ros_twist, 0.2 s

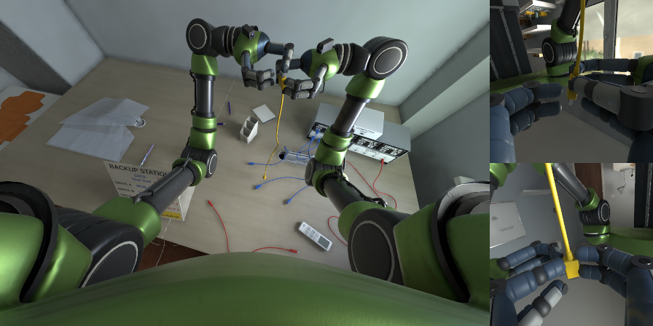R 429 -91 1355, -55 83 -6, -84 -54 9, 10, tips 0 -14 128, 12 11 131, -12 14 131. L 438 -88 1371, -85 -52 -4, 50 -84 19, 20, tips 0 19 129, 12 -18 130, -12 -18 130. Base. Head 0 62. Camera 114 -16 1594, 46 1 -89, 0 -100 -1

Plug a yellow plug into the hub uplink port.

right_twist: {linear: {x: 0.000, y: 0.000, z: 0.000}, angular: {x: 0.00, y: 0.00, z: 0.00}}
right_gripper: {position: 0.000}
right_thumb: {thumb_x: 0.000, thumb_y: 0.000, thumb_z: 0.000}
right_index: {index_x: 0.000, index_y: 0.000, index_z: 0.000}
right_middle: {middle_x: 0.000, middle_y: 0.000, middle_z: 0.000}
left_twist: {linear: {x: 0.133, y: 0.043, z: 0.000}, angular: {x: 0.15, y: -0.04, z: 0.32}}
left_gripper: {position: 0.020}
left_thumb: {thumb_x: 0.000, thumb_y: 0.000, thumb_z: 0.000}
left_index: {index_x: 0.000, index_y: 0.000, index_z: 0.000}
left_middle: {middle_x: 0.000, middle_y: 0.000, middle_z: 0.000}
cmd_vel: {linear: {x: 0.000, y: 0.000}, angular: {z: 0.00}}
head: {pan: 0.00, tilt: 0.00}
